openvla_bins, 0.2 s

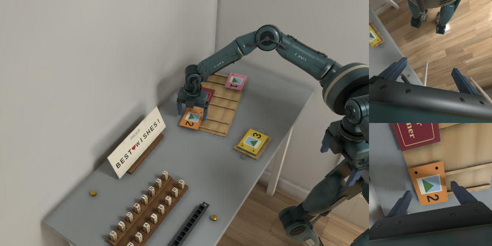R 33 -34 1586, 0 69 72, 95 23 -22, 95. L 415 113 1049, 0 69 72, 32 68 -66, 110. Base. Camera 1155, 0 -69 -72

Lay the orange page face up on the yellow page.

129 131 132 128 130 130 221 128 128 128 128 128 128 255 128 128 128
